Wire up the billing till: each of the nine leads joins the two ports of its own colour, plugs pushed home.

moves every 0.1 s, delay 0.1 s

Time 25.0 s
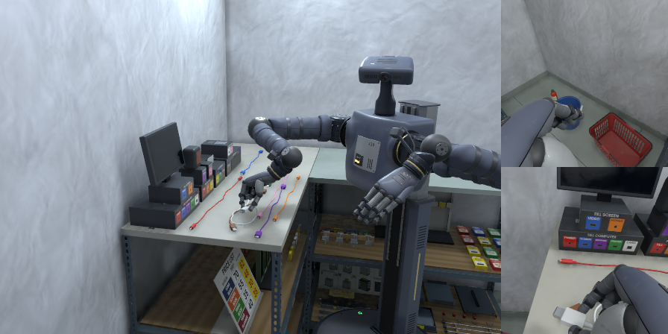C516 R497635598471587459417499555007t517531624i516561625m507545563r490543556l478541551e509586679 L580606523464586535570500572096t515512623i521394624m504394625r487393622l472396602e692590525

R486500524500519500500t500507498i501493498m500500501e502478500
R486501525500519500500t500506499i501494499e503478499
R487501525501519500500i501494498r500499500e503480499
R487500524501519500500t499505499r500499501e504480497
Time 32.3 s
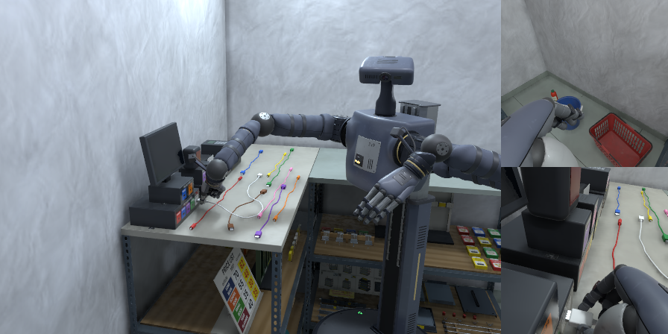C516 R454647644453587517531498595003t508536622i515563626m507545562r490543556l479541551e511580671 L580606523464586535570500572096t515512623i521394624m504394625r487393622l472396602e692591525

R517502497499502500500t500498500i500503500
R519500497499502501500t499497500i500504500
R512500498
Rt503496501i500501500m500499505r500498503l500500503
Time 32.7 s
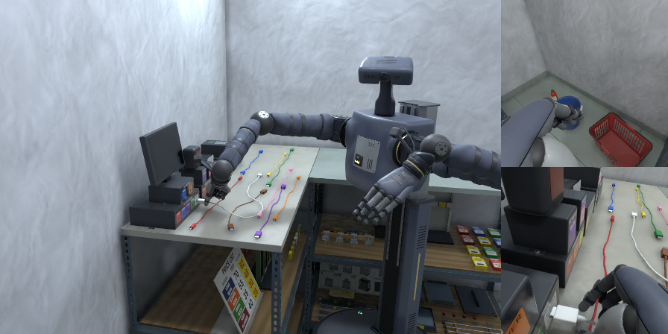C516 R460647643452586517533500594008t509533622i516567626m507545562r490543556l479541551e511579673 L580606523464586535570500572096t515512623i521394624m504394625r487393622l472396602e692591525

Rt505496501m500499506r500499503l500499503
Rt505496502i499499499m499500506r500498506l501498506
Rt504501501i500493499m499500508r500498508l501498506
hold
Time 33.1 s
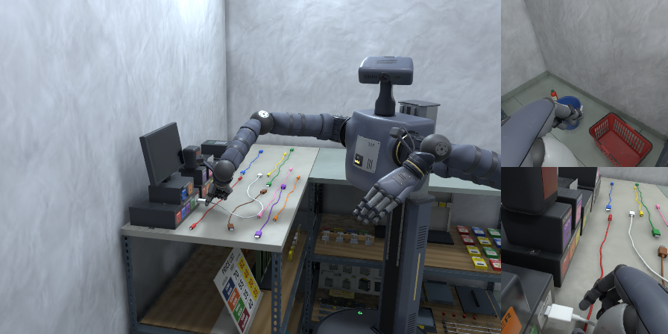C516 R461648643453586517533500594012t513528623i516568626m507544568r490542560l479540554e511579673 L580606523464586535570500572096t515512623i521394624m504394625r487393622l472396602e692591525

Rt501504501l500500503
Rt501503500i500495500
Rt500504500i500496500
Rt500505500i500496500
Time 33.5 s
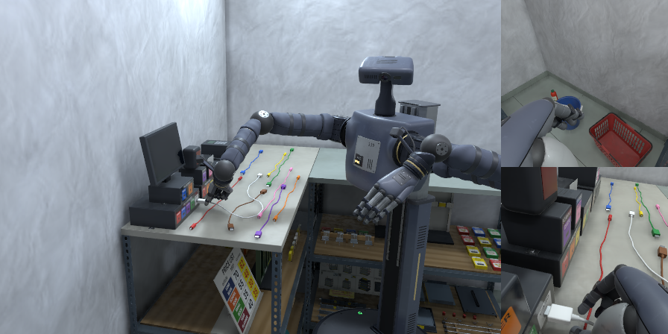C516 R461648643453586517533500594006t515531624i516561625m506544574r490540566l479539560e511579673 L580606523464586535570500572096t515512623i521394624m504394625r487393622l472396602e692591525

Ri500495500
Rt500504500i500495500
Rt500505500i500495500
Rt500505500i501495500
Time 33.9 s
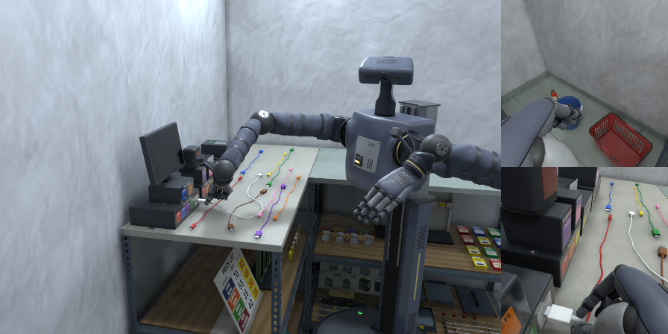C516 R461648643453586517533500594000t515536625i516555626m506544574r490540566l479539560e511579673 L580606523464586535570500572096t515512623i521394624m504394625r487393622l472396602e692591525

Rt501506498i501493498r500500499
Rt502517494i503482493m500500497r500500497l500500498
Rt503525489i505474488
Rt503527489i505473488m500500497r500500497l501500497
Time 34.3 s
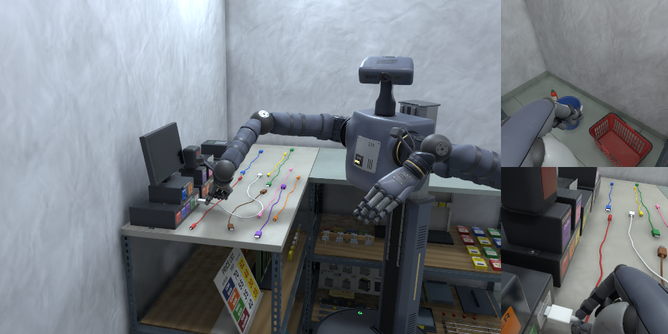C516 R461647643453586517533500594000t515538625i516553626m506544573r490540565l479539559e511579673 L580606523464586535570500572096t515512623i521394624m504394625r487393622l472396602e692591525

Rm500500497r500500497
R496499499m500500497l501501497
R492498498m500500497r500500497
R490498499m500500497r500500497l500500498
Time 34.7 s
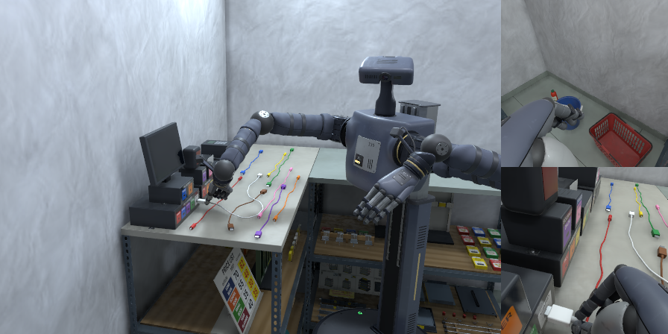C516 R460647642453587517533500594000t514538625i516553626m506544569r491540561l479540555e511579672 L580606523464586535570500572096t515512623i521394624m504394625r487393622l472396602e692591525

R488499500m500500497l500500498
R486500502i505473487m500500497r499501497l500500498
R485500503t506523491i504477490m500500497l500501498
R483501503500500501500t506517494i503483493
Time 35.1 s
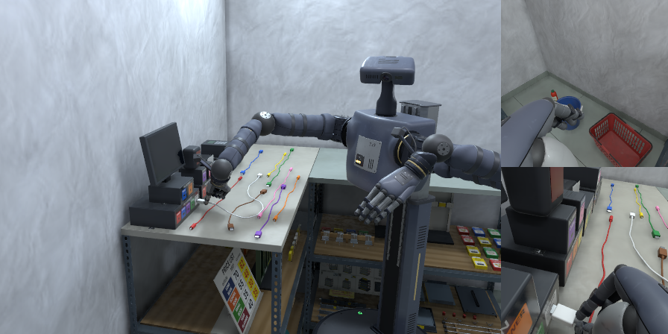C516 R459646641454587517533500594000t510538624i516553626m506544565r490540558l479540553e511579671 L581606523464586535570500572096t515512623i521394624m504394625r487393622l472396602e692591525

R481502504t506511497i502488496m501500500r500502500
Rt506508498i502489496m500500503r500501502l500500502
Rm500500504r500500503
R490504502t502501500m500500504r500500503l500499503
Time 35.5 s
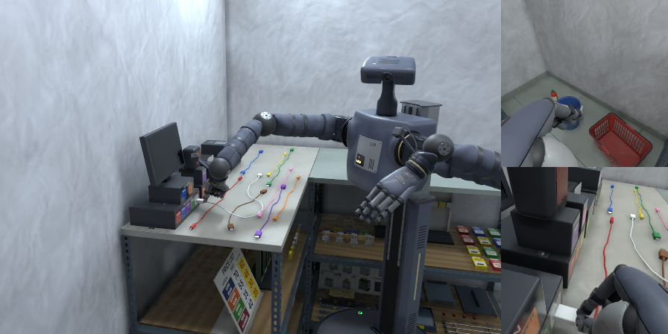C516 R458645642454587517534499594000t513546622i516557627m506544566r490542558l478541553e511580670 L581606523463586535570501572096t515512623i521394624m504394625r487393622l472396602e692591525

R494504501r500500502
R497504499
R499504498
R499503497
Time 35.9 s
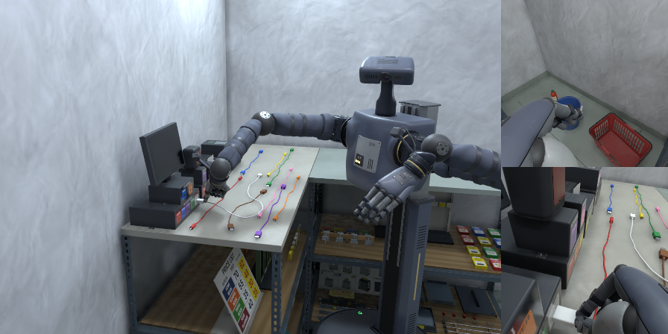C516 R458646642453587517534500594000t514545623i516554626m507544569r490541561l478540556e511579671 L580606523464586535570500572096t515512623i521394624m504394625r487393622l472396602e691591525

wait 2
R499503496t501502499i501492497m500500501r500500501l501500501
R500502496t501494500i500500499m500499503r500500502l501500502
R503501495t501486501i499510500m500499505r500498503l500500502
R506498495t501485501i499514500r500498503
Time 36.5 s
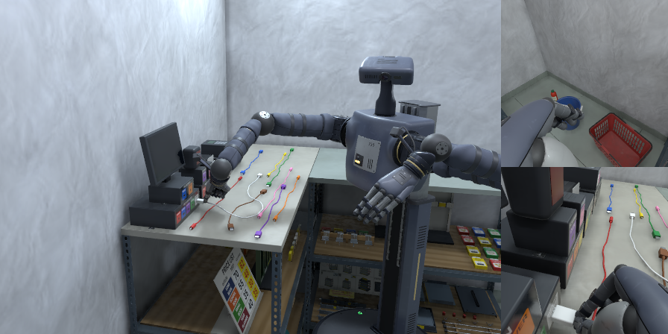C516 R459646642453586517534500594000t514542623i516553626m507544570r490541562l479540556e511579671 L580606523464586535570500572096t515512623i521394624m504394625r487393622l472396602e692591525

R511491496i499514498r500499503l500500502
R516484497
R527483495500501500500i500503500
R535483492i500500501l500499501e504479500
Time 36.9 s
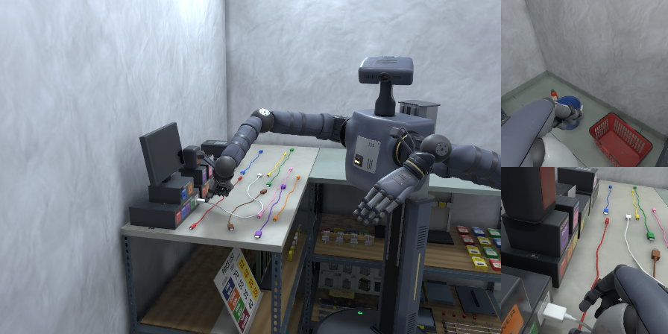C516 R463642640453586517533500594013t515528624i515567625m507543574r490540566l478540559e511576672 L580606522464586535570500572096t515512623i521394624m504394625r487393622l472396602e692591525

R525473493e507470498
R511462497e507471500
R503473500i500499500
hold
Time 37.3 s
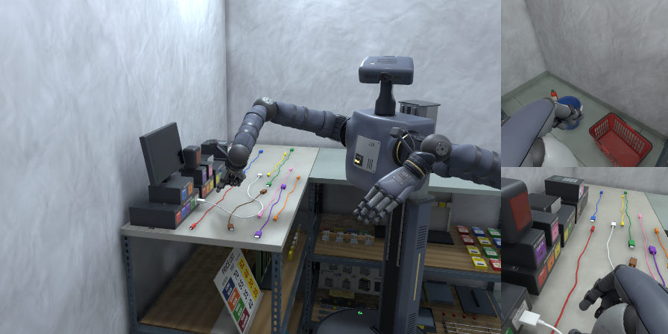C516 R474630637452586517534500594014t515527624i515568626m507543574r490540566l478539560e514564673 L580606522464586535570500572096t515512623i521394624m504394625r487393622l472396602e692590525

R499500501
hold
B500500501
B500500508
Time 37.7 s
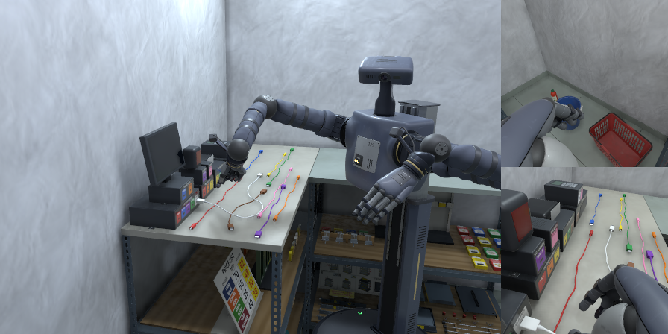C516 R474628637453586517534500594014t515527624i516567626m507543574r490540566l478539560e514563673 L580606523464586535570500572096t515512623i521394624m504394625r487393622l472396602e692590525

B500500521
R500500499 B500500536
R501500498501500500500 L502500499 B500500548
B500500558
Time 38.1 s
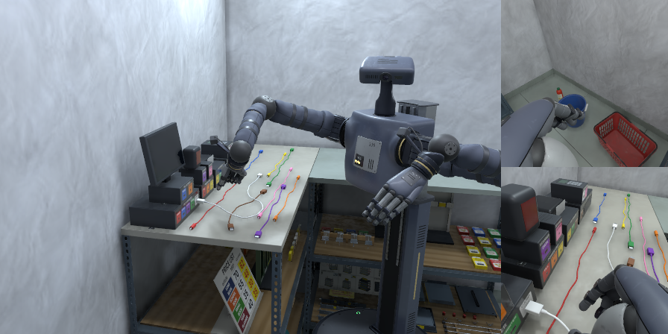C516 R475628625452587514527500596014t515527624i516567626m507543574r490540566l478539560e512563661 L590606519461587532564500577096t515512623i521394624m504394625r487393622l472396602e704590532

R501499499 L502500499 B500500565
B500500570
R501500500 B500500571
B500500569
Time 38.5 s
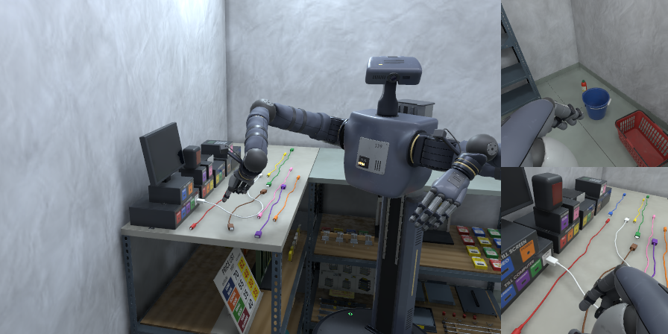C516 R481628598450586506509499600014t515527624i516567626m507543574r490540566l478539560e512563642 L614606514456586525549500587096t515512623i521394624m504394625r487393622l472396602e721591545

R500500500 B500500564
B500500557
B500500546
B500500534
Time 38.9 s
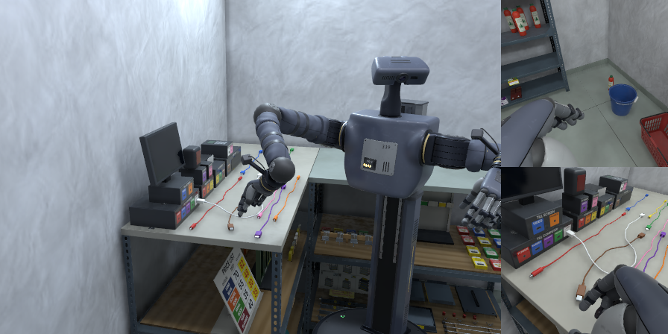C516 R496628566450586495487499599014t515527624i516567626m507543574r490540566l478539560e516564615 L643606513452586515529500596096t515512623i521394624m504394625r487393622l472396602e742591568

R499500501 L498500501 B500500520
hold
R498500502 L498500500
L498499500
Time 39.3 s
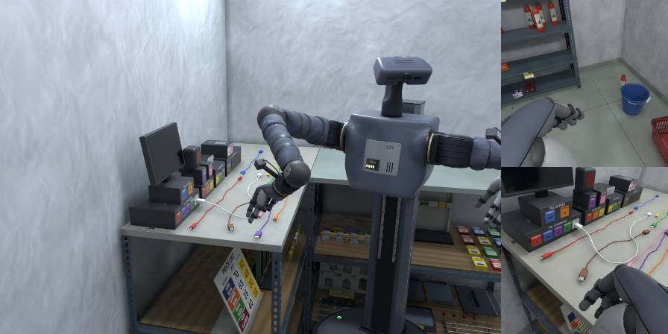C516 R500628559450586492482499598013t515527624i516567626m507543574r490540566l478539560e517563611 L650606514451586512524500597096t515512623i521394624m504394625r487393622l472396602e745590572

hold
hold
hold
Rt499498500i499503500
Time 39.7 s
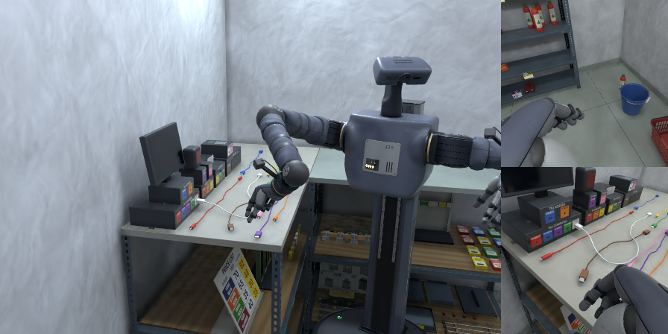C516 R500628560450586492482499598013t515527624i516567626m507543574r490540566l478539560e517563611 L649606514451586512525500597096t515512623i521394624m504394625r487393622l472396602e745590572

Rt499488502i498514502
Rt499475502i499527501
Rt500467499i500533498
Rt501472497i502524496
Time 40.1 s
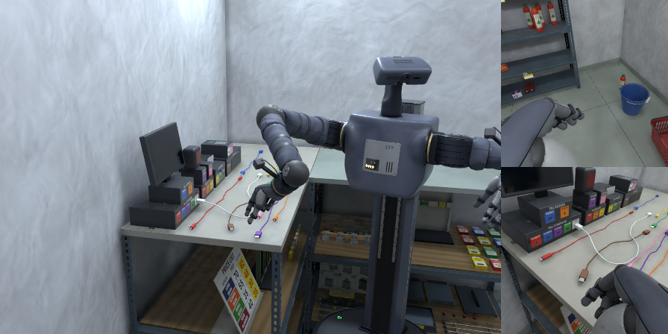C516 R500628560450586492482499598032t514515627i514581628m507543574r490540566l478539560e517563611 L649606514451586512525500597096t515512623i521394624m504394625r487393622l472396602e745590572

hold
Ri500505498
Ri500502499
hold
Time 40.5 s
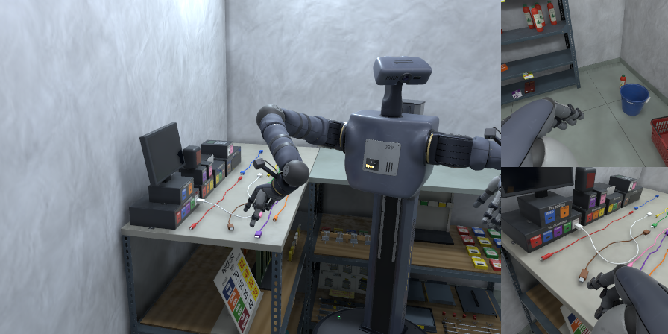C516 R500628560450586492482499598070t515488623i515604624m507543574r490540566l478539560e517563611 L649606514451586512525500597096t515512623i521394624m504394625r487393622l472396602e745590572

hold
R490502515500492500500t500515502i500492501
R480505529500484500500t500517499i500488500
R476506535499482500500t500517496
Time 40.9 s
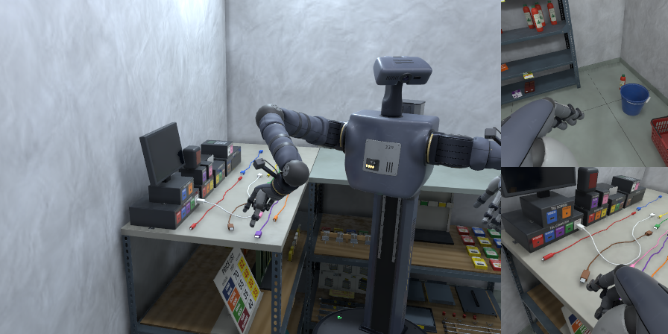C516 R498628562450586490478499597066t515490623i515600626m507543574r490540566l478539560e515562614 L649606513451586512525500597096t515512623i521394624m504394625r487393622l472396602e745590572

R476506535500482500500t500512489
R477506534500482500500t500511485i499494489
R477505533500482500500t500511487i500489482
R477505533500482500500t501513492i501490484
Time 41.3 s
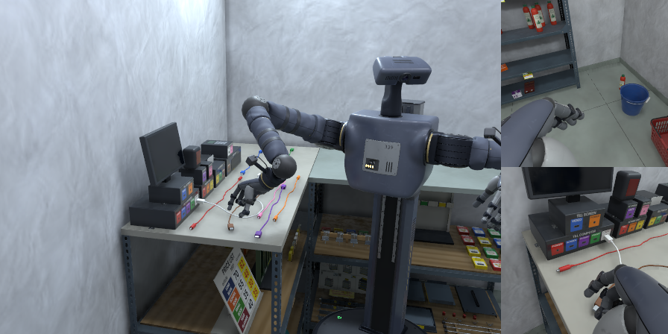C516 R486631579456586474448500586036t516513612i515584620m507543574r490540566l478539560e501559641 L649606514451586512525500597096t515512623i521394624m504394625r487393622l472396602e745590572

R477506534500483499500t501510497i502491491e482515560
R477507534500483499500t501505499i502490498e484525565
R476507533500482500500t500501500i500495500e489533570
R476506533500482501500t500499500i500495500e497536571
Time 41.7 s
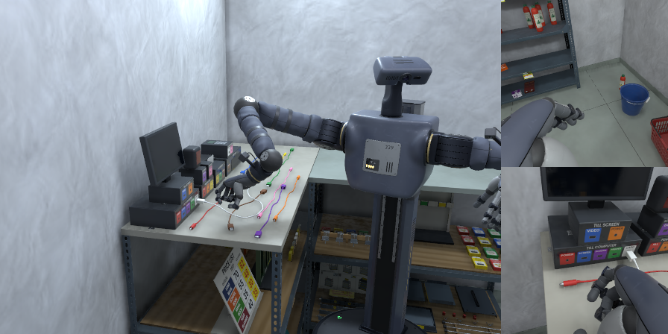C516 R477634593466587463427500568018t517524606i517571608m507543574r490540566l478539560e495569670 L649606514451586512525500597096t515512623i521394624m504394625r487393622l472396602e745590572

R476506532500482500500i500497500e505538572
R476508530500482500500t500502500e512539565
R473511527500483501500t500504500e517533556
R470516519500482500500t500503499i500497499l501500499
